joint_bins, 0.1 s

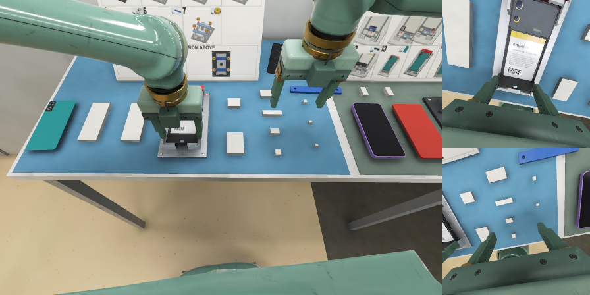R joints 112 48 -98 116 -117 105 -139, 461 -197 934, -1 0 -100, -11 -99 0, 86. L joints 118 18 -116 107 122 -79 99, 454 55 868, -1 0 -100, -11 -99 0, 72. Torso joints 240. Base. Camera 176 -7 1257, 51 -5 -86, -11 -99 0

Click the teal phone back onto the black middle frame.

128 128 128 128 128 128 128 200 128 128 128 127 128 128 127 74 128 128 128 128
